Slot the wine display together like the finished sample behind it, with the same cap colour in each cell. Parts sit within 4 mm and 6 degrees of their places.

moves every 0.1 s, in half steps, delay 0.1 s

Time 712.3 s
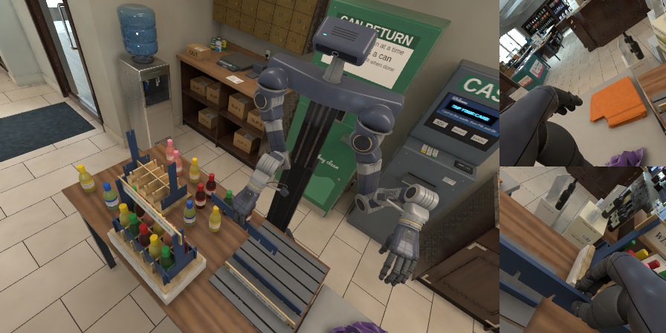C543 R523695382499600500436499423001t515539624i524555626m506555625r490543556l478542551e566685463 L631668334489597479545524586096t515512623i521394624m504394625r487393622l472396602e660685413

R473502570e510508541
R467504587e506512555
R465504591e479520564
R465504589e446526573
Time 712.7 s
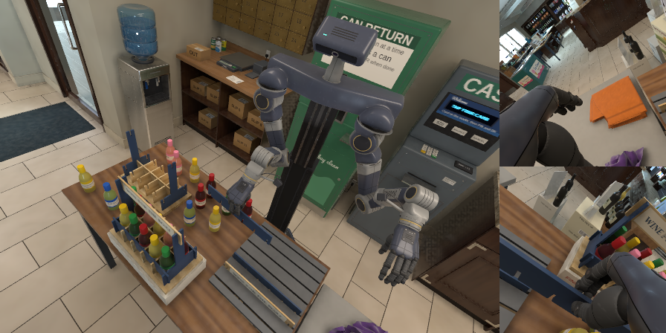C543 R518696395499600499436499423001t515539624i524555626m506555625r490543556l478542551e566688473 L631668334489597479545524586096t515512623i521394624m504394625r487393622l472396602e660685412

R468502577e451518567
R471500563e504500541
R476502558e555484514
R480504558e566478505
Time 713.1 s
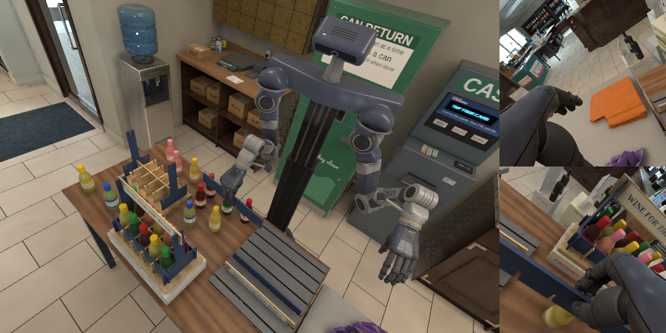C543 R510696412499600499437498423001t515539624i524555626m506555625r490543556l478542551e560691486 L631668334489597479545524586096t515512623i521394624m504394625r487393622l472396602e660685412

R472502574e560476502
R461500590e547480495
R443486587
R428466571500498500500
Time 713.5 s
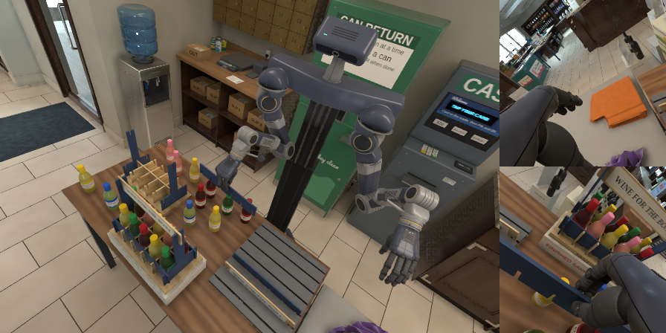C543 R504697427499600499437499423001t515539624i524555626m506555625r490543556l478542551e574685487 L631668333489597479545524586096t515512623i521394624m504394625r487393622l472396602e660685413

R425452541498498500500
R432446515
R437442506500498500500
R437440504
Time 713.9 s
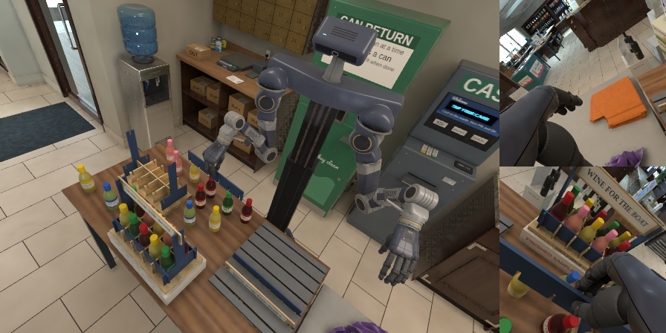C543 R489687436499600498437498422001t515539624i524555626m506555625r490543556l478542551e546693487 L631668334489597479545524586096t515512623i521394624m504394625r487393622l472396602e660685412

R435440503498500500500e343468540
R425440504e364458530
R415442509498498502500e385452520
R406450512e412452515
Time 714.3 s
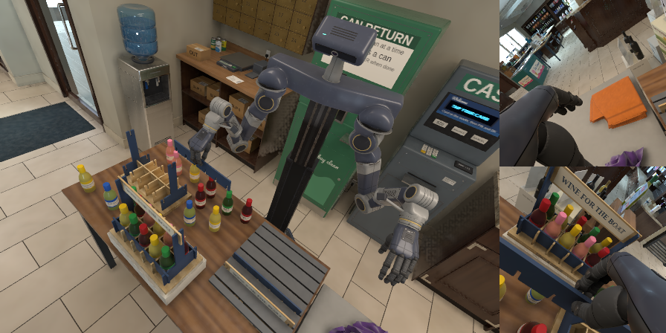C543 R474674437499600497438497422001t515539624i524555626m506555625r490543556l478542551e511688496 L631668334489597479545524586096t515512623i521394624m504394625r487393622l472396602e660685413

R400462518t501520492i498488495e432456513
R397476524498500502500e452464513
R398488530e462470514
R398496532e467470513
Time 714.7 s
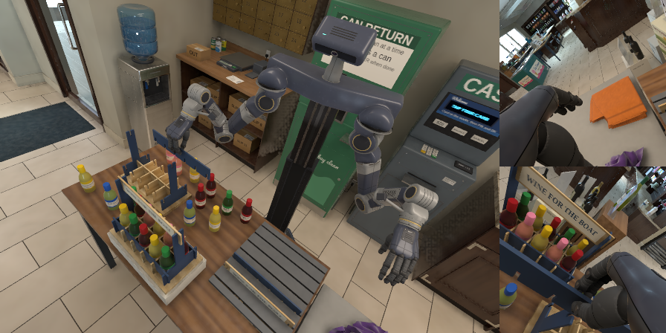C543 R451666440499600496439497421000t515539624i524555625m506555625r490543556l478542551e495678499 L631668334489597479545524586096t515512623i521394624m504394625r487393622l472396602e660685413

R396498532e467468511
R396498532e465464508
R398500532
R400508532
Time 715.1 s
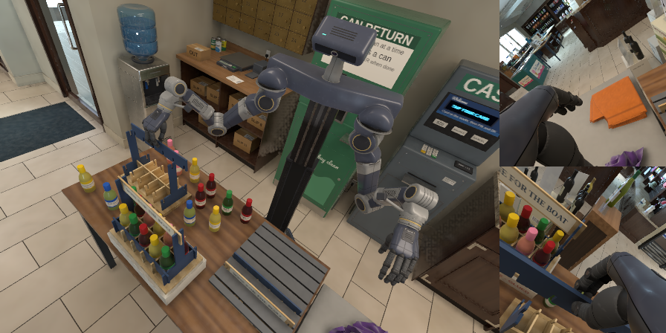C543 R428665447499600496439496421000t515539624i525554625m506555625r490543556l478542551e486670501 L631668334489597479545524586096t515512623i521394624m504394625r487393622l472396602e660685412

R402518530500500502500
R421546524
R446576519
R474598513
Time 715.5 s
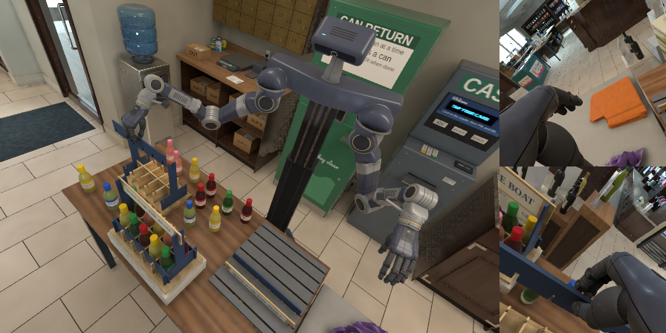C543 R407670453499600495439496421000t515539624i525554625m506555625r490543556l478542551e480663501 L631668334489597479545524586096t515512623i521394624m504394625r487393622l472396602e660685412

R495608506
R506610503
R508608503
R506604503
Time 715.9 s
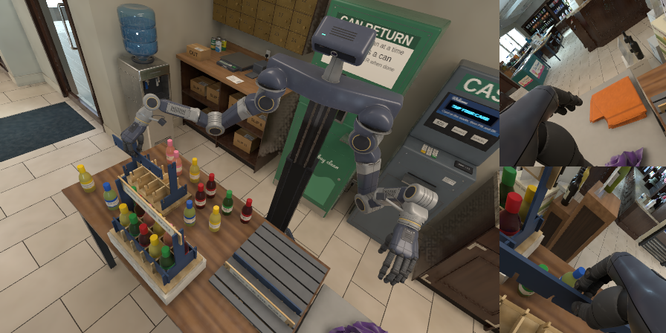C543 R403693454499600496439496421000t515539624i525554625m506555625r490543556l478542551e486670499 L631668334489597479545524586096t515512623i521394624m504394625r487393622l472396602e660685412

R506596503
R504576502
R504552502
R504524502
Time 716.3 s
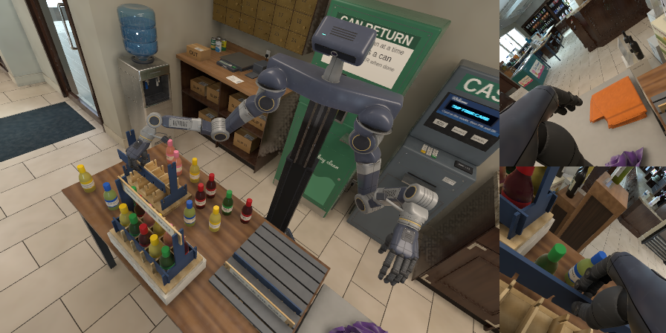C543 R404715455499600496439496421000t515539624i525554625m506555625r490543556l478542551e492676497 L631668334489597479545524586096t515512623i521394624m504394625r487393622l472396602e660685412

R504506502
hold
hold
hold
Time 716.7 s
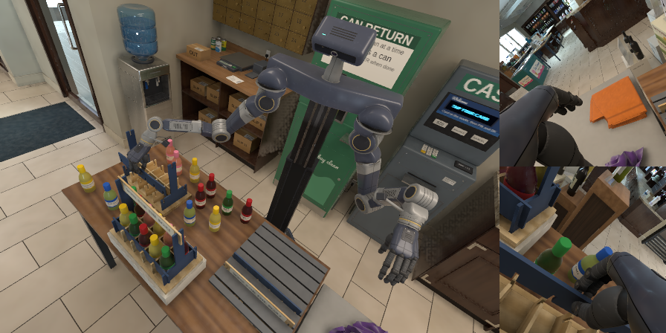C543 R404718455498600496439496421000t515539624i525554625m506555625r490543556l478542551e493677497 L631668334489597479545524586096t515512623i521394624m504394625r487393622l472396602e660685412

hold
R502496500
R504496498
hold
Rt503520492
hold
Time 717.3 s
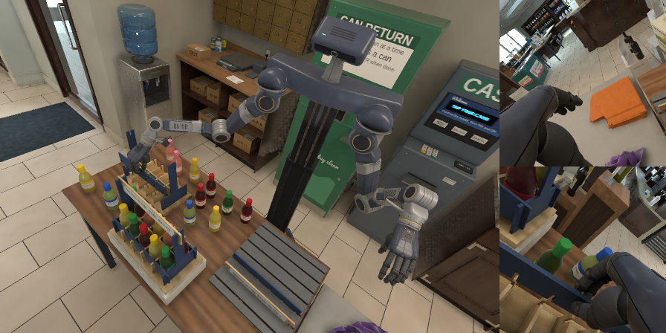C543 R404718455498600496439496421000t515539624i525554625m506555625r490543556l478542551e493677497 L631668334489597479545524586096t515512623i521394624m504394625r487393622l472396602e660685412

hold
R502510502500504500500
R504524502502508500500
R504528502502506500500
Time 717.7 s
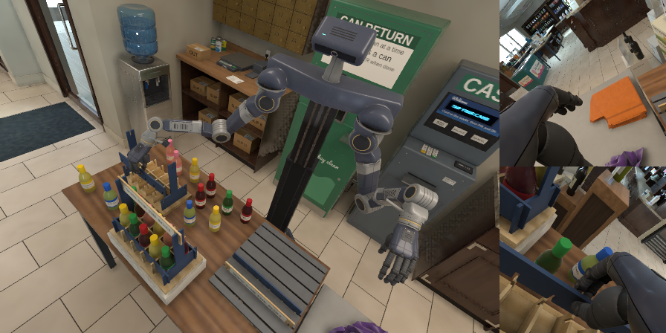C543 R404719455498600496438496422000t515539624i525554625m506555625r490543556l478542551e493677497 L631668334489597479545524586096t515512623i521394624m504394625r487393622l472396602e660685412

R502522500
R502518500500502500500
R502516500
R504518502
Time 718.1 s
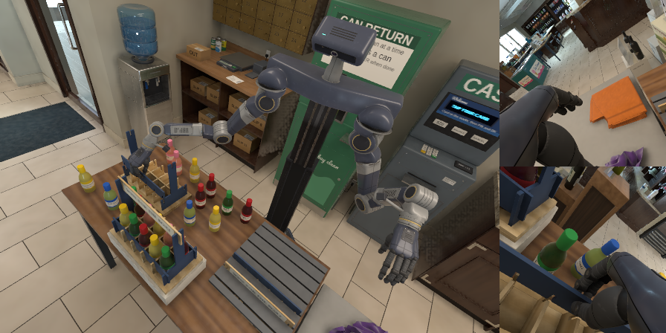C543 R404725455498600497436497424000t515539624i525554625m506555625r490543556l478542551e494678496 L631668334489597479545524586096t515512623i521394624m504394625r487393622l472396602e660685412

R504518502
R502510500i496488495
hold
hold
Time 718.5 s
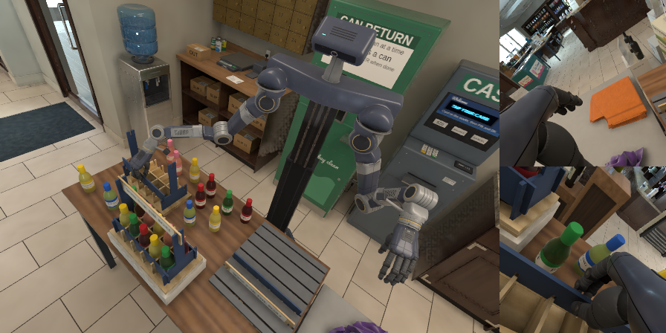C543 R404729455498600497435497424000t515539624i524555625m506555625r490543556l478542551e495679495 L631668334489597479545524586096t515512623i521394624m504394625r487393622l472396602e660685412

hold
R502498502500498500500
R500500502
R500506502500498500500
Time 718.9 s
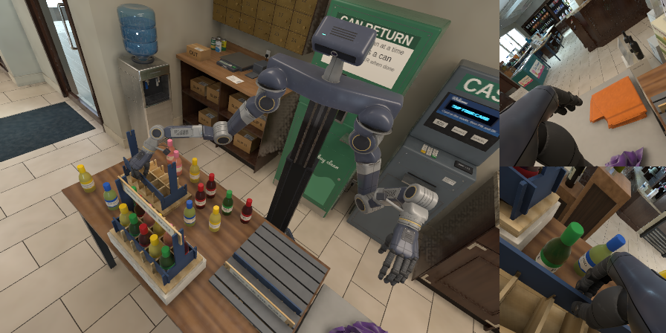C543 R404729455498600497436497423001t515539624i523555625m506555625r490543556l478542551e495678495 L631668334489597479545524586096t515512623i521394624m504394625r487393622l472396602e660685412

R502510502
R502514502
R502516500
R502520500500498500500
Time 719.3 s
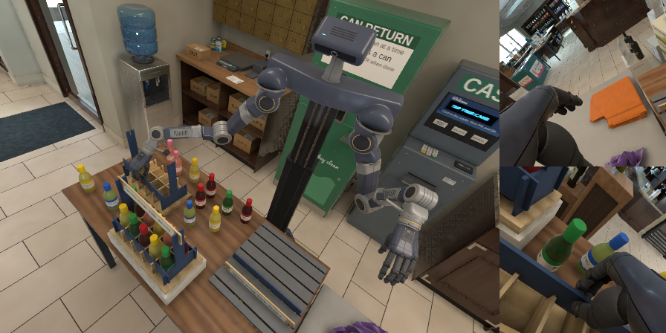C543 R404731455498600497437497423000t515539624i523555625m506554625r490543556l478542551e494678495 L631668334489597479545524586096t515512623i521394624m504394625r487393622l472396602e660685412

R504526502
R504526502t502521492m500491496
hold
R502516502500500498500
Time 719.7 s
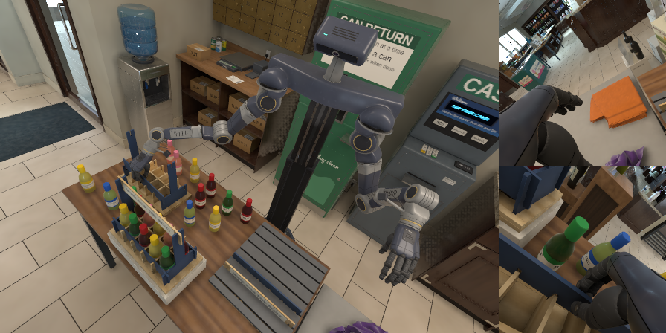C543 R404733455498600497437496422000t516539625i522554625m506554624r490543556l478542551e494678494 L631668334489597479545524586096t515512623i521394624m504394625r487393622l472396602e660685412

hold
hold
hold
R504498500
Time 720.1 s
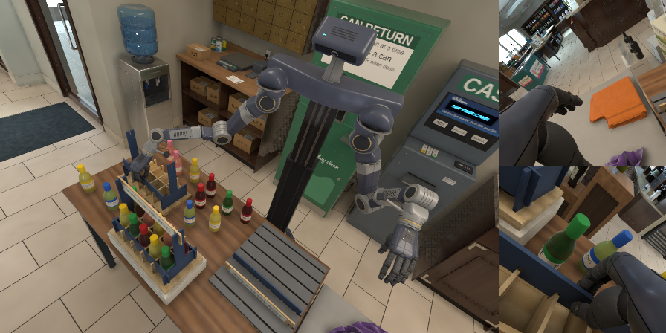C543 R404734455498600496437496422000t516538625i522554625m506554625r490543556l478542551e494678494 L631668334489597479545524586096t515512623i521394624m504394625r487393622l472396602e660685412

R502490502500500500500
R500482502
R502478502500498502500
R504486500500496502500
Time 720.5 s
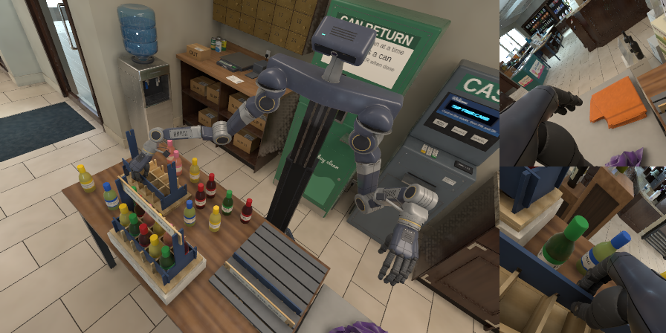C543 R404732455498600497437496423001t516538625i522554625m506554625r490543556l478542551e494678495 L631668334489597479545524586096t515512623i521394624m504394625r487393622l472396602e660685412

R504498500498496500500t501522491i499489495
R502502500
R502500502500498500500
hold
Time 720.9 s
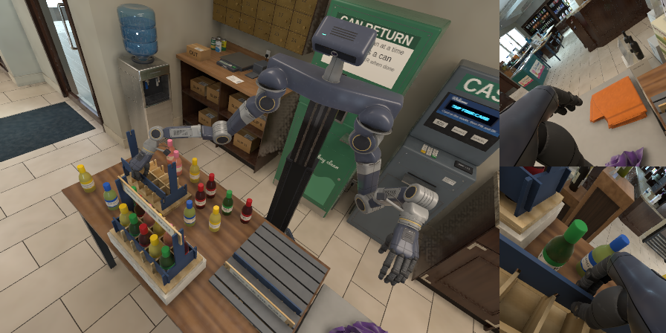C543 R404731455498600496439495421000t516538625i524554625m506554625r490543556l478542551e494678495 L631668334489597479545524586096t515512623i521394624m504394625r487393622l472396602e660685412

hold
R502498500500502502500
hold
R504498500500502500500
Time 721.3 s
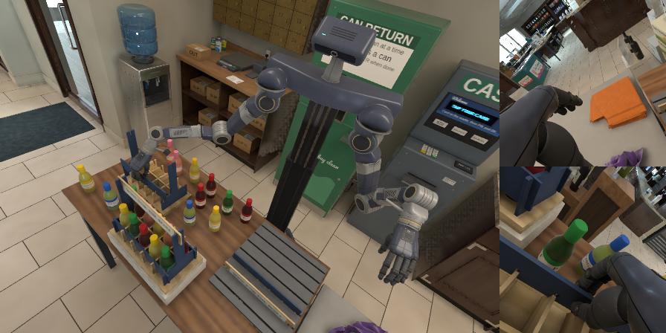C543 R404731455497600496439495421000t516538625i524554625m507554625r490543556l478542551e494678495 L631668334489597479545524586096t515512623i521394624m504394625r487393622l472396602e660685412

R504498500502504500500
Ri497490496
R502498500500502500500
R502498500500502500500
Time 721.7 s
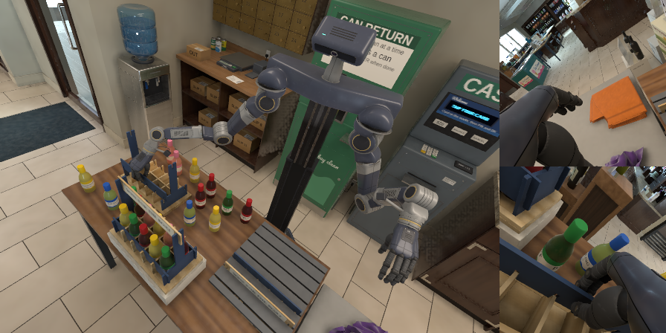C543 R404731455497600497437496422000t515538625i524553625m507554625r490543556l478542551e495679495 L631668334489597479545524586096t515512623i521394624m504394625r487393622l472396602e660685412

R502498500502504500500
hold
hold
hold
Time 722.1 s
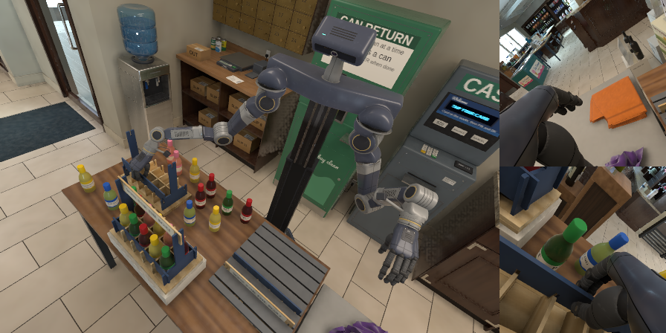C543 R404731454497600498436496424001t515538625i523554625m507554625r490543556l478542551e495679494 L631668334489597479545524586096t515512623i521394624m504394625r487393622l472396602e660685412

R504502502
R504504502e501500506
R502508502500502500500e499498506
R502512502
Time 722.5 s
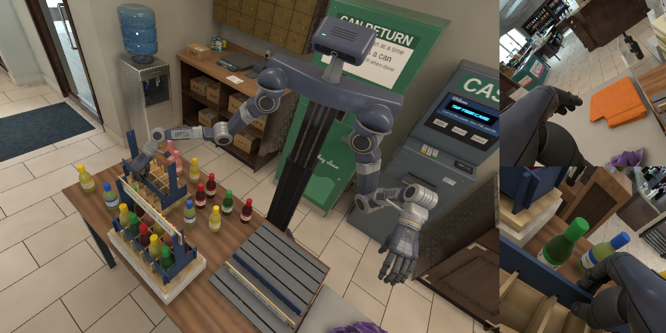C543 R404732454497600498435496424001t515538625i523554625m507554625r490543556l478542551e495679495 L631668334489597479545524586096t515512623i521394624m504394625r487393622l472396602e660685412

R502514500
R502516500
R502514502
R504516500
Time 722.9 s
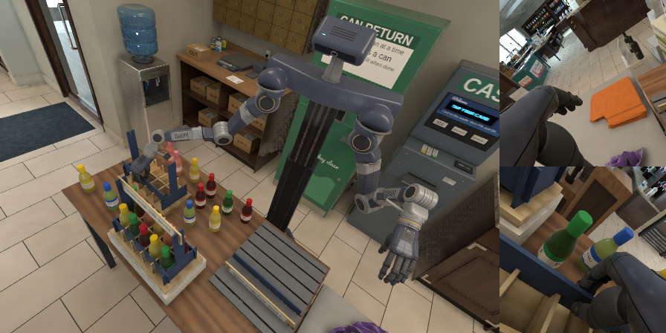C543 R404735455497600498435496424000t515539625i523554625m507554625r490543556l478542551e495679495 L631668334489597479545524586096t515512623i521394624m504394625r487393622l472396602e660685412

R506512499
hold
hold
hold
R508496499
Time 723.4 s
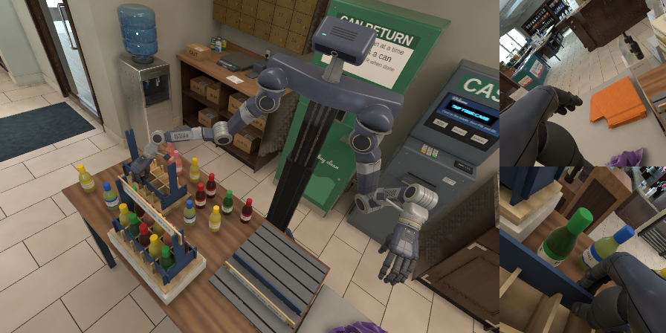C543 R403736455496600498435496424000t514539625i523554625m506554625r490543556l478542551e495679495 L631668334489597479545524586096t515512623i521394624m504394625r487393622l472396602e660685412

R506482499
R504472500500500500500
R502466502
R502466504500500502500
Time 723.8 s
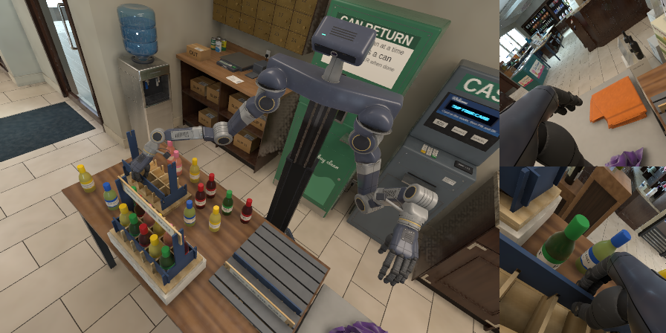C543 R404732455497600498435496424001t514539625i523554625m506554625r490543556l478542551e495679495 L631668334489597479545524586096t515512623i521394624m504394625r487393622l472396602e660685412

R502470504
R502488500502500504500
R502508498505500509500
R504518498505500509500
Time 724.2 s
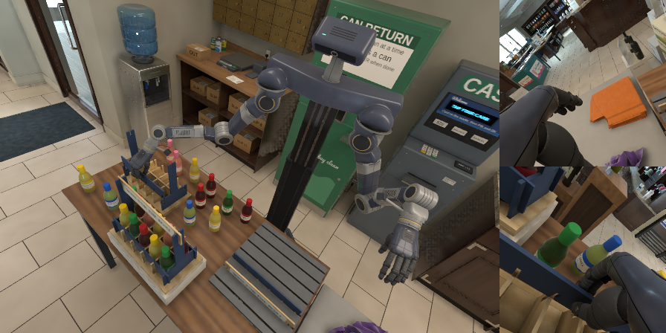C543 R404728455494600499435495424001t514539625i523554625m506554625r490543556l478542551e496679496 L631668334489597479545524586096t515512623i521394624m504394625r487393622l472396602e660685412

R504514500503500508500
R504506500503500506500
R502502502
Rt503522491i498491496
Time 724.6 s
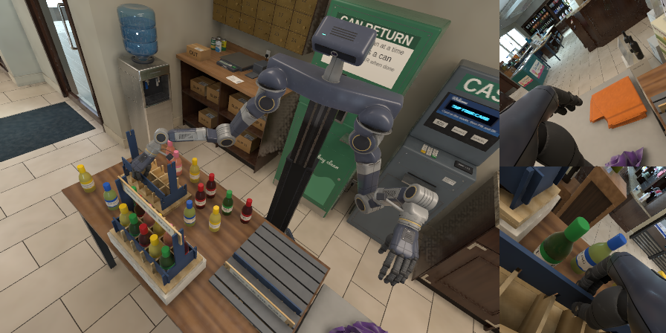C543 R404731455489599502435494424001t515539625i523554625m507554625r490543556l478542551e499681495 L631668334489597479545524586096t515512623i521394624m504394625r487393622l472396602e660685412

hold
hold
hold
R502498500500502498500
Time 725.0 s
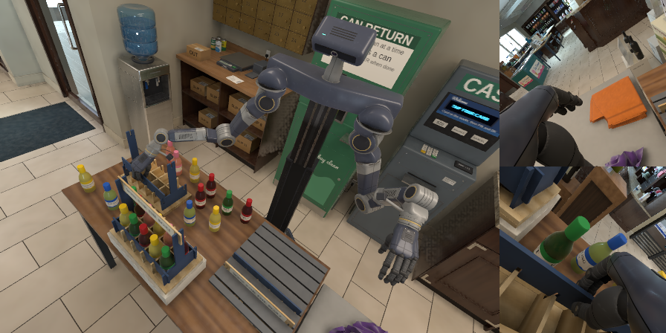C543 R404731455489599502435494424001t515539625i523554625m507555625r490543556l478542551e499681495 L631668334489597479545524586096t515512623i521394624m504394625r487393622l472396602e660685412

hold
R502500500502500498500
hold
R502500502500500496500
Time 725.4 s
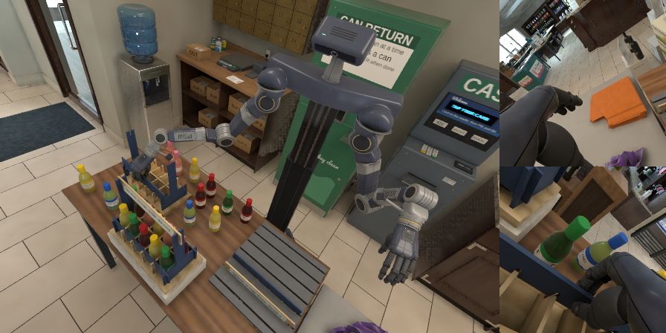C543 R404732455490599503435496424001t515539625i523554625m507555625r490543556l478542551e498681495 L631668334489597479545524586096t515512623i521394624m504394625r487393622l472396602e660685412

R502502502500500496500
R502506500
R502512502
R502514502
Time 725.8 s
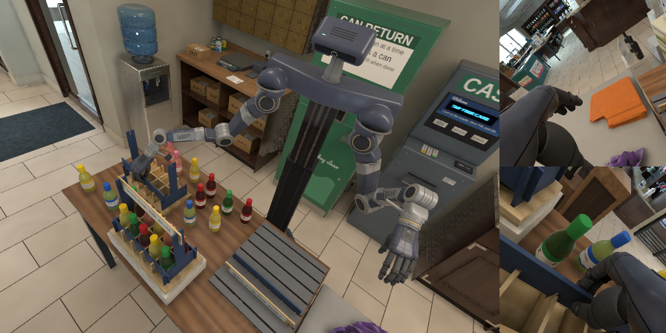C543 R404733455492600504435498424001t515539625i523554625m507555625r490543556l478542551e497680495 L631668334489597479545524586096t515512623i521394624m504394625r487393622l472396602e660685412

R502516502
R502516500
R502512500
R502506502
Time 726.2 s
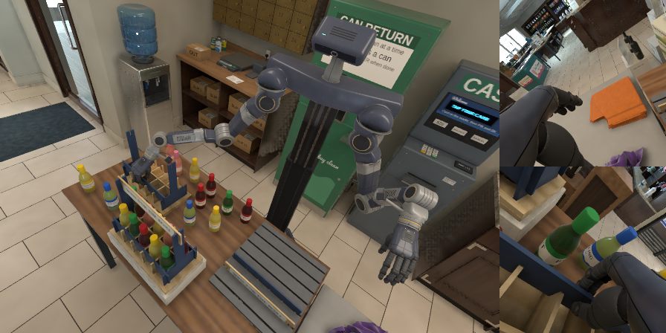C543 R404737455492600503435498424001t515539625i523554625m507555625r490543556l478542551e497680494 L631668334489597479545524586096t515512623i521394624m504394625r487393622l472396602e660685412

hold
hold
R502510500
R504520500498500498500
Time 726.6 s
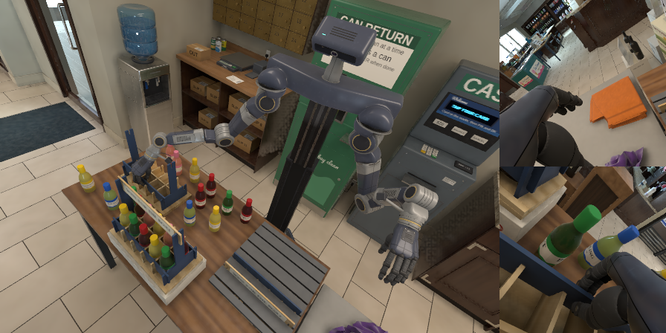C543 R404738455492600503435497424001t515539625i523554625m507555625r490543556l478542551e497680494 L631668334489597479545524586096t515512623i521394624m504394625r487393622l472396602e660685412

R504520500
R502516500
R502508500
hold
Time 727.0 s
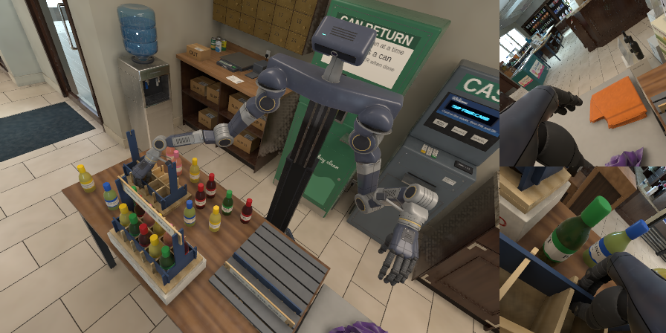C543 R404742454494600503435498424001t515539625i523554625m507555625r490543556l478542551e497680493 L631668334489597479545524586096t515512623i521394624m504394625r487393622l472396602e660685412

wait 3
R502500502t502512496i500496498m499495497
Rt500501500i500499500m500499500
Rt500498500i500501500m500501500
R502498500t500497500i499503500m500503500
R502488500t500496500i500504500m500504500
R504474500t500492500i500508500m500508500r500499502l500499501
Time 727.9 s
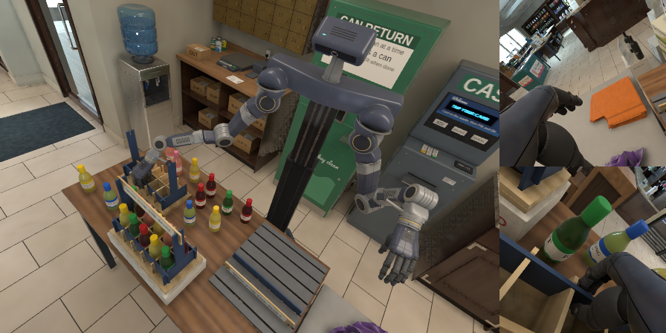C543 R404742454493600503435498424005t515536625i523556625m506556626r490543556l478542551e496680493 L631668334489597479545524586096t515512623i521394624m504394625r487393622l472396602e660685412

R504462502t500492500i500508500m500508500r500498504l500500503
R504456500i500506500r500499503l500499503
R504460500r500499506l501498506
R504472500
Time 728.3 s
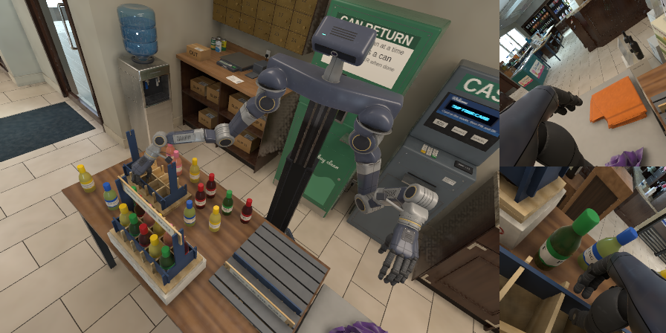C543 R405735454493600503435498424021t515528625i523564625m506565625r490541559l478541553e498681494 L631668334489597479545524586096t515512623i521394624m504394625r487393622l472396602e660685412

R504486500r500499505l500500503
Rl500500502
Rr500500502
hold
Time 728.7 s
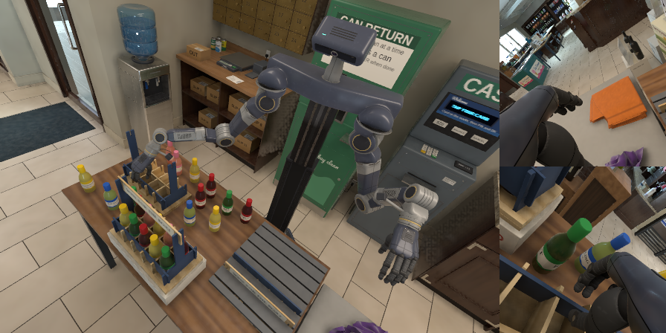C543 R405731454493600503435498424023t515527625i523565625m506566625r490540565l478540558e498681494 L631668334489597479545524586096t515512623i521394624m504394625r487393622l472396602e660685412

R500494502l501500501
R500476502
R502454500e495494512
R502428500
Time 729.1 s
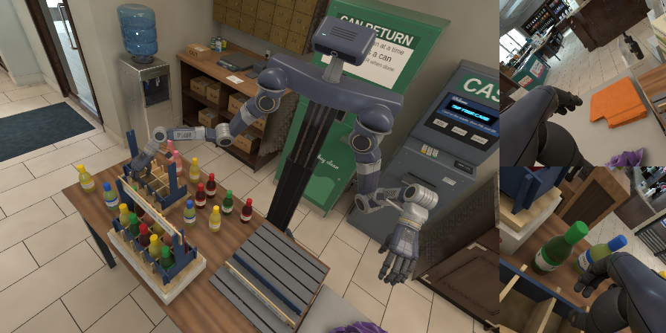C543 R405728454493600503435498424023t515527625i523565625m506566625r490541566l479539559e498681495 L631668334489597479545524586096t515512623i521394624m504394625r487393622l472396602e660685412

R502406500
R509396495500500498500
R518396484
R529404469
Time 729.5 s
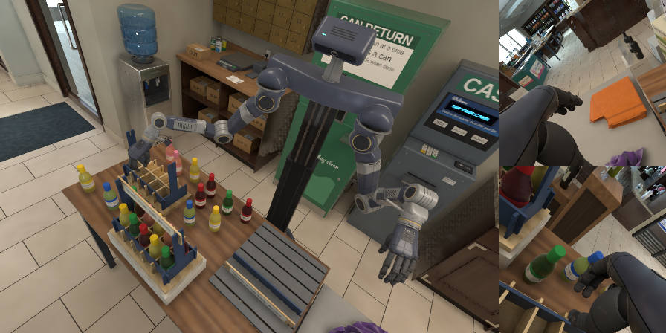C543 R406710454494600503435498424023t515527625i523565625m506566625r490541566l479539560e495678497 L631668334489597479545524586096t515512623i521394624m504394625r487393622l472396602e660685412

R545416454498500498500
R558434442
R567454431e501504486
R572474425500498498500
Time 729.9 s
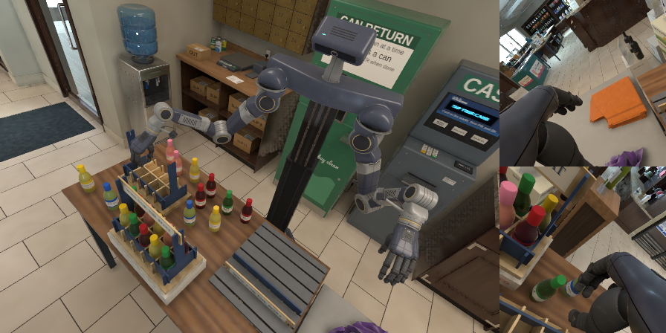C543 R417691442494600502434498425023t515527625i523565625m506566625r490541566l479539560e493677495 L631668334489597479545524586096t515512623i521394624m504394625r487393622l472396602e660685412

R574488423
R574496421
R574498421
R576498423498500498500
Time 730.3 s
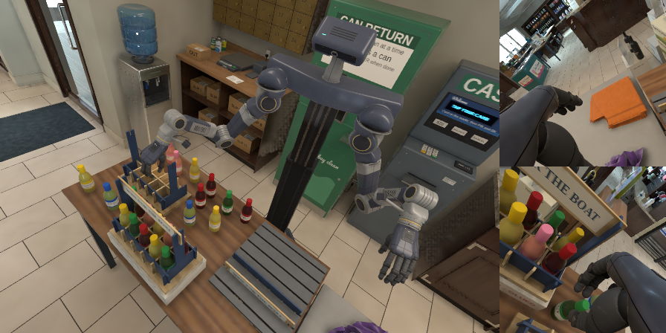C543 R433688424495600502435498424023t515527625i523565625m506566625r490541566l479539560e496680490 L631668334489597479545524586096t515512623i521394624m504394625r487393622l472396602e660685412

R576500423
R576500423e503500470
R576500423e499498470
R578498428
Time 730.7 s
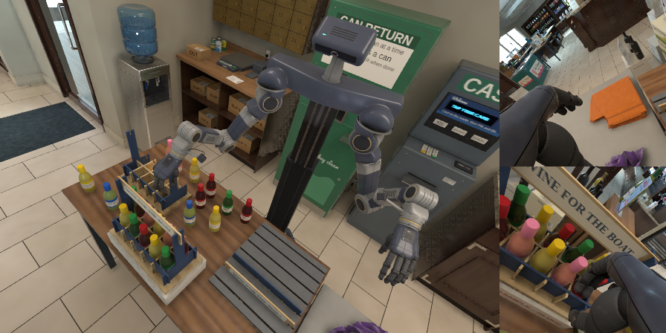C543 R450688406496600502435499424023t515527625i523565625m506566625r490541566l479539560e498682483 L631668334489597479545524586096t515512623i521394624m504394625r487393622l472396602e660685412

R582498430
R583498432498498498500
R587500437
R589500441
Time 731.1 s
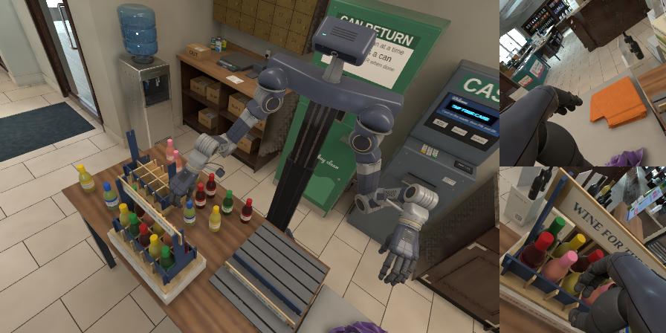C543 R468688390497600501435499424023t515527625i523565625m506566625r490541566l479539560e499681475 L631668334489597479545524586096t515512623i521394624m504394625r487393622l472396602e660685412

R590498443e501488456
R592498447e501486454
R594500449e509488449
R597500454500500498500e513488447
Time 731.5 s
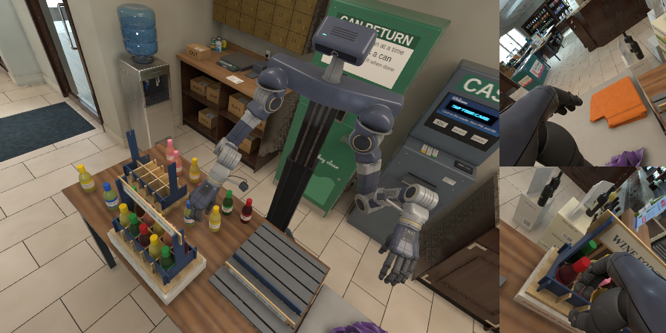C543 R489688378497600501435499424023t515527625i523565625m506566625r490541566l479539560e500680465 L631668334489597479545524586096t515512623i521394624m504394625r487393622l472396602e660685413

R597498456e516486445
R597498456498500498500e520484444
R597498456
R599498456
